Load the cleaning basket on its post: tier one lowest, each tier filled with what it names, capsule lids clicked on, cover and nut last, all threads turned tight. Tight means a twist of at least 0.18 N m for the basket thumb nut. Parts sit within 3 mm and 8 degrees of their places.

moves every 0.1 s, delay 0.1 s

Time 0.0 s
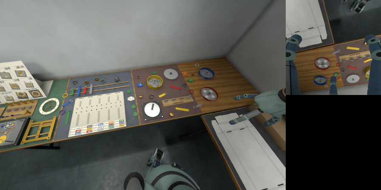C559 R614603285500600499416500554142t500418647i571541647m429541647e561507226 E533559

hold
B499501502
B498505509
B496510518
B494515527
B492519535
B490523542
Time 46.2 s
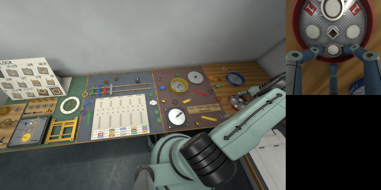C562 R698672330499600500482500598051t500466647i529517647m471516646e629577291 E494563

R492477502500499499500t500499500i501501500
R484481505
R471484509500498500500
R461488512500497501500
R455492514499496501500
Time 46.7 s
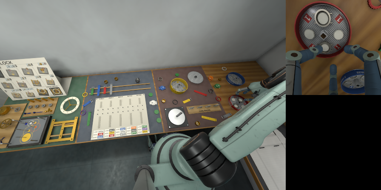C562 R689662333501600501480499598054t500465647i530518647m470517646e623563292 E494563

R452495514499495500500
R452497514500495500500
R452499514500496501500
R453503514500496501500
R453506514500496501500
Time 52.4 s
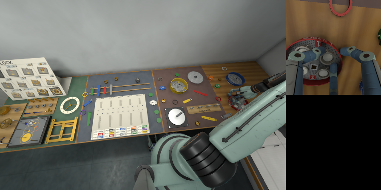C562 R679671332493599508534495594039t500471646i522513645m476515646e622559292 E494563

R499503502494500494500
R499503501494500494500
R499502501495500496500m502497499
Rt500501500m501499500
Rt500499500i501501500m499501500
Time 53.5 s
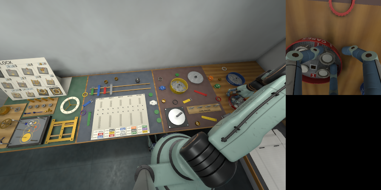C562 R679673332501600499534501594049t500467647i527515646m471517647e619559295 E494563

hold
hold
R499490499t500512500i490494500m510494500
R497480498501499501500
R489476494501496501500t500512500i490494500m510494500
R481477491500493500500t500503499i496498499m504497499
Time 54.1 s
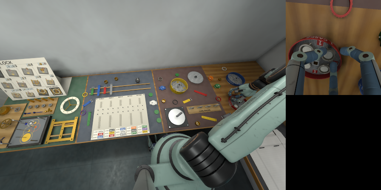C562 R678667332500600500532500595032t500477647i521512647m479513647e618556294 E494563

R477481489500491500500t500504498i495497498m505497498
R476488489500491500500t500502499i498499499m502499499
R476492488499491501500t500503499i497498499m503498499
R475493488499490501500t500502500
R475495489500490500500
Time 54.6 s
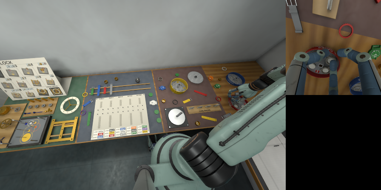C562 R665659325500600500516500599021t500482645i516509645m484509645e610542291 E494563

R475497489500491500500
R476498488499491501500t500499501i500500501m500500501
R476500488499491501500t500501500i499499500m502499500
R476502488500491500500t500500501i500500501m500500501
R476503489500492500500t500499501i502501501m498501501
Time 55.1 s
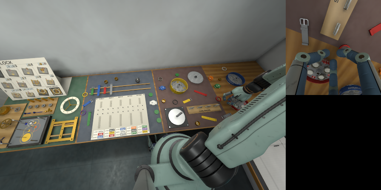C562 R652658319500600500499500600018t500483646i515508645m485508645e602533288 E494563

R480504491500494500500m498501501
R485505493500496500500
R488506494499498501500
R490505495499498501500
R494503497
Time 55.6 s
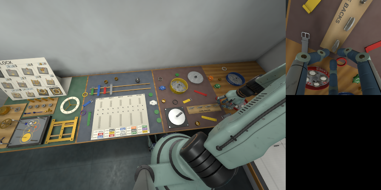C562 R643661314500600500490500599021t500481647i516509646m484509646e598529287 E494563

hold
hold
R500500500
hold
R499504503
R498509506
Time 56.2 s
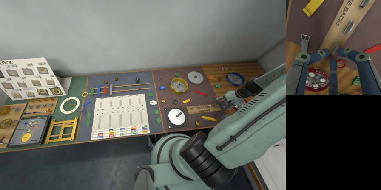C562 R642661314500600500489500599021t500481647i516509646m484509646e598529287 E494563

R499512505
R500513502
R500510500
R500507500
R500504500
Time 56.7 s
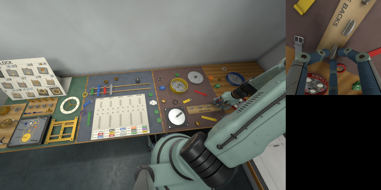C562 R641667316500600499489501599021t500481647i516509646m484509646e600532290 E494563

hold
hold
Rt500505500i496498500m504498500
hold
Rt500505500i496498500m504498500
Rt500505500i496498500m504498500
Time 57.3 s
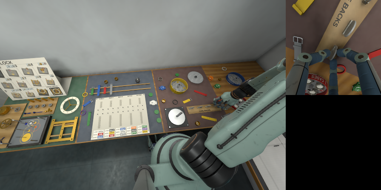C562 R641668316500600500489500599015t500485647i514508646m486508647e601533291 E494563

Ri496498500m504498500
Rt500502499i497499499m503498499
Rt500507496i492495495m508495495
Rt500511494i487492492m513492492
Rt500512493i487491491m513491491
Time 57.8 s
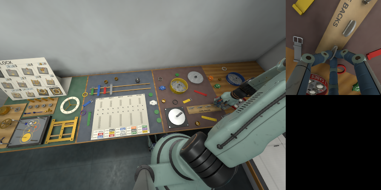C562 R641668316500600500489500599005t500490646i509506645m492506646e600533291 E494563

Rt500512494m512492492
hold
hold
R500493500m511492493
R500485500
R498476501
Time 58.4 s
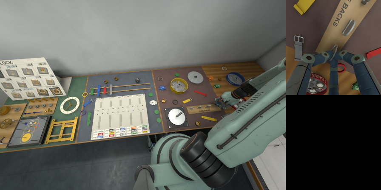C562 R641666316500600500489500599000t500491646i506505644m494505644e600532290 E494563

R495470503501499500500
R487473507500497500500
R477480513500495500500
R465487520500492500500
R457490525500490500500
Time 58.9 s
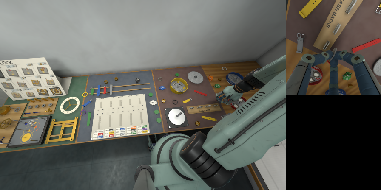C562 R634653320500600500484500599000t500491646i506505644m494505644e591524287 E494563

R453492527500488500500
R453494527500487501500
R452498527500487501500
R452501527500487501500
R452503527500487501500
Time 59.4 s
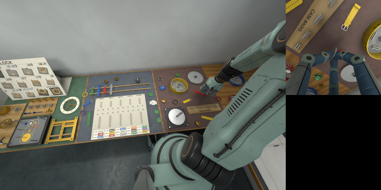C562 R608650334501600500461500592000t500491646i506505644m494505644e577520290 E494563

R453505527500487501500
R455508526501489500500
R458511524501491500500
R469516518500493501500
R481521511500496501500
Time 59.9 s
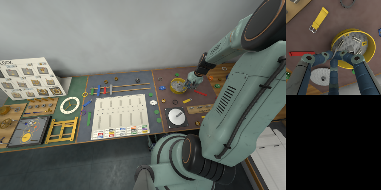C562 R585654348501600500443501582000t500491646i506505644m494505644e566522297 E494563

R492524505
R497524501
R500515500
hold
hold
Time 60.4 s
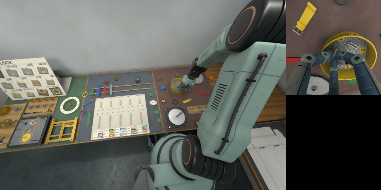C563 R581665349500600500442500581000t500491646i506505644m494505644e566529305 E494563

hold
R500500500500499500500
hold
R500501501
R500501502
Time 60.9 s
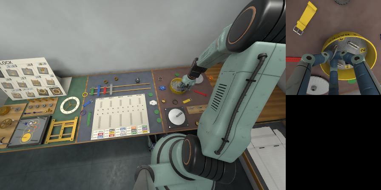C562 R581665350500600500441500581000t500491646i506505644m494505644e566529305 E494563

R500501502
R500501502m510491493
R500503501
R500504500
R500504500m511492492
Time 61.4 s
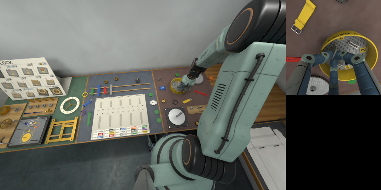C562 R581666350500600500441500581000t500491646i506505644m494505644e566530306 E494563

R500504500
R500500500
hold
hold
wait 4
R500499500500499500500
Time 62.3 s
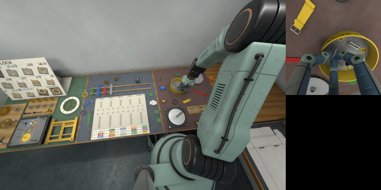C562 R581666350500600500441500581000t500491646i506505644m495505644e566530306 E494563

R500498500
R500498501
hold
R500501501
R500503501
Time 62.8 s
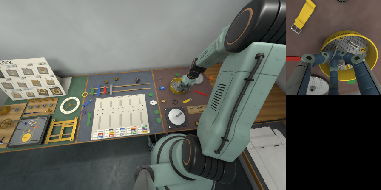C562 R581666351500600500440500580000t500491646i506505644m495505644e566530306 E494563

R500504500
R500504500
R500504500
R500504500t500510495i491494494m509493494
Rt500504498i496497498m504497498
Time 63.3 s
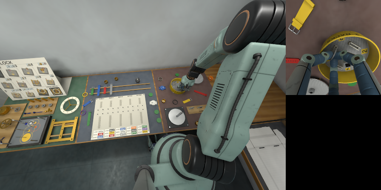C562 R581668351500600500440500580000t500491646i506505644m495505644e566531307 E494563

R499501501t500499500i501500500m499500500
Rt500497500i502501500m498501500
Rt500497500i502501500m497502500
hold
hold
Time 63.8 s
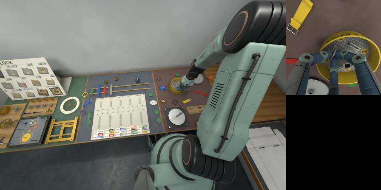C562 R581668351500600500440500580006t500487646i508506644m492506645e566532307 E494563

Rt500498500
hold
R500499500
Rt500499500
Rt500499500i501500500m499500500
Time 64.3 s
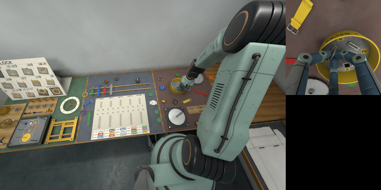C562 R581668351500600500440500580008t500486646i509506645m491507645e566532307 E494563

Ri503501501m497501501
R500500501t500499500i504502501m496501501
Ri504502501m497501501
Ri503501501
Rm499500501
R500499500t500497501i503502501m496502501
R500492500
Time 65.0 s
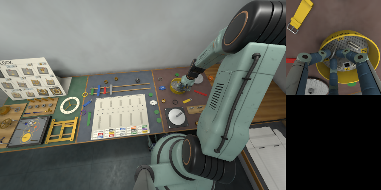C562 R581668351500600500440500580015t500484646i513508646m487508646e566532307 E494563

R501482499
R504477496500501500500t500499500
R508478492500503500500i501500500
R517482485500507500500
R526486478500509500500
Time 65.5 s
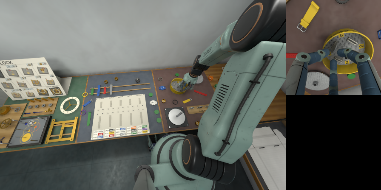C562 R583659350500600500442500581021t500481647i516510647m484510647e566526302 E494563

R534490472500511500500
R537493469499513500500
R537497469499514500500
R538499468500515500500
R538502468500515500500
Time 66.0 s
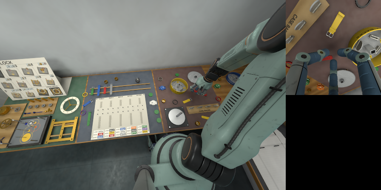C562 R600654335500600500461500592022t500481647i516510647m484510647e573521293 E494563

R538504468499514500500
R536508469499513500500
R534510471499511499500
R527512477500507499500
R518514484500504499500
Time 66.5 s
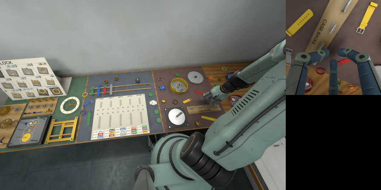C562 R620657318499600500485500599022t500481647i516510647m484510647e584521288 E494563

R510510492
hold
hold
hold
R499509499
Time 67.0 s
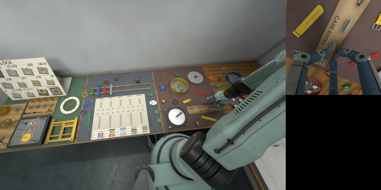C562 R625661314500600500489500599022t500481647i516510647m484510647e589524288 E494563

R499517499
R499517499
R500511500
R500506500
hold
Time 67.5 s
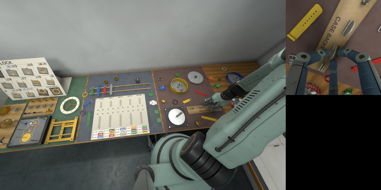C562 R625667314500600500489500599022t500481647i516510647m484510647e592527291 E494563

hold
Rt500505500i496497500m505497500
hold
Rt500505500i496497500m505497500
Rt500505500i495498500m505497500
